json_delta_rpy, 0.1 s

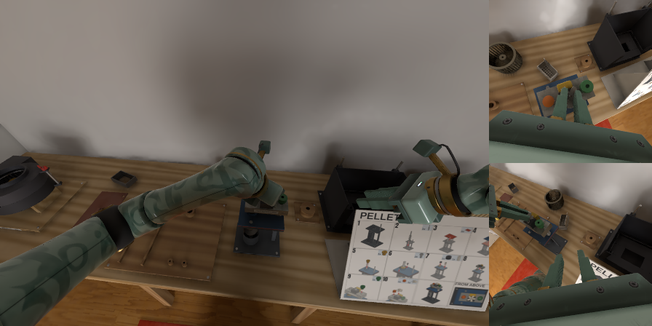R 414 -244 349, 46 45 -76, 70 -71 0, 27. L 453 -19 290, 47 -30 -83, -53 -85 0, 13. Base. Camera 124 9 699, 73 8 -67, 11 -99 0

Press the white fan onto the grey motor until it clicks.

{"left": {"position": {"x": -0.2, "y": 0.3, "z": -0.3}, "grip": 0.23}}
